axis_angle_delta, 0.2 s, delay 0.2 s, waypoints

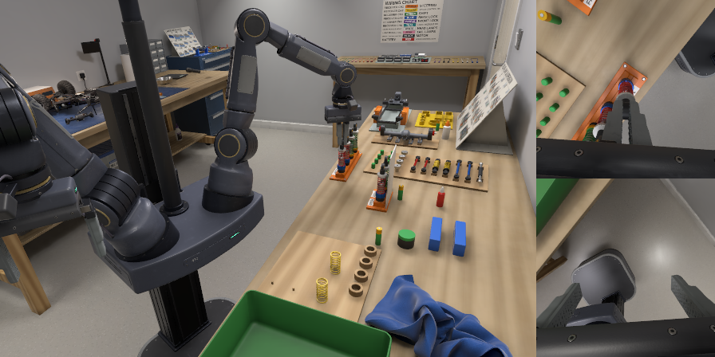R 310 -378 255, 0 1 -100, -39 -92 -1, 110. L 233 521 139, 2 -1 -100, -67 -74 -1, 7. Base. Camera 854 -449 589, -64 62 -45, 72 69 -7

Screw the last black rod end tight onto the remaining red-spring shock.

right position: 0.0 0.0 0.0
left position: -0.1 0.1 0.0; rotation: 0.02 0.02 -1.00 31.1; gripper: 0.0
base: 0.0 0.0 0.0
